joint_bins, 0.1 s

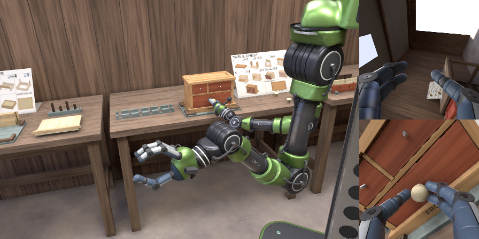R joints 2 -3 87 -157 -34 -83, 621 -366 876, 66 -75 1, -57 -51 -64, 24, tips 0 -21 146, 12 19 147, -12 20 147. L joints 55 0 135 1 -71 0, 390 664 1114, 56 79 26, 15 21 -97, 40, tips 0 29 145, 12 -28 147, -12 -28 147. Torso joints 540. Base. Camera 28 1109 1489, 45 -79 -41, -88 -47 -5

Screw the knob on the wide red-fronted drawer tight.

127 129 125 132 120 134 13 128 130 126 128 126 126 128 126 127 128 128 128 128 128 128 81 128 128 128 128 128 128 128 128 128 128 128 128 128
